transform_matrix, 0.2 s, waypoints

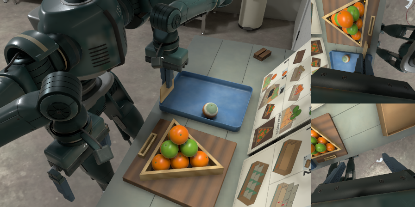R 342 -377 278, 0 0 -100, 0 -100 0, 110. L 323 -7 234, 0 1 -100, -100 1 0, 3. Base. Camera 648 -583 781, -39 61 -69, 86 50 -5
right matrix: 1.000 -0.001 0.000 0.342 -0.001 -1.000 0.000 -0.377 0.000 0.000 -1.000 0.278; gripper: 0.110
left matrix: -0.006 -1.000 -0.002 0.323 -1.000 0.006 0.010 -0.007 -0.010 0.002 -1.000 0.234; gripper: 0.003
base: 0.000 0.000 0.000

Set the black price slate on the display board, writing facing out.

right matrix: 1.000 0.000 0.000 0.342 0.000 -1.000 0.001 -0.377 0.000 -0.001 -1.000 0.278
left matrix: 0.019 -1.000 0.003 0.310 -1.000 -0.019 0.009 -0.061 -0.009 -0.003 -1.000 0.227; gripper: 0.000
